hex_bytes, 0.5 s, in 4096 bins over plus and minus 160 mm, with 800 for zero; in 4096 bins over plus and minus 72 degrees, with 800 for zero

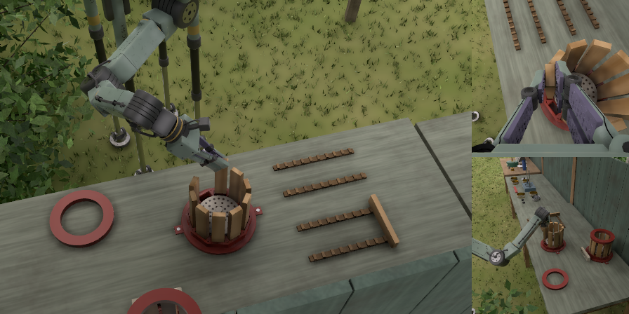R 5 1072 739, 68 73 -2, -3 0 -100, 13. Base. Camera 2058, 4 82 57, 100 -5 0

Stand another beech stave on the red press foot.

7388008C880B7FF80AFF7800800800
